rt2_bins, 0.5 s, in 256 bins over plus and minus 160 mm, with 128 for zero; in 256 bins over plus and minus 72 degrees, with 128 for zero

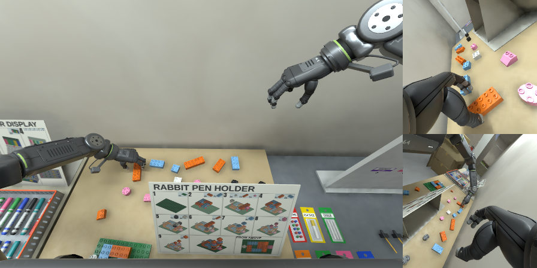R 450 -219 422, 0 1 -100, 7 100 1, 51, tips 13 7 105, 20 71 105, 6 71 105, -8 34 56, -18 33 50. L 459 294 49, 0 0 -100, -18 98 0, 52, tips 12 -7 104, 20 -71 106, 5 -71 106, -8 -33 55, -18 -33 50. Base. Head 0 52. Camera 129 0 702, 62 0 -79, 0 -100 0

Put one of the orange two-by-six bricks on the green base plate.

0 128 128 128 128 128 128 93 128 128 128 128 128 128 128 128 128 128 128 128 128 128 128 127 130 112 128 128 127 149 128 120 128 128 136 128 128 137 128 128 128 128 128 128 128 128 128 128 128 128
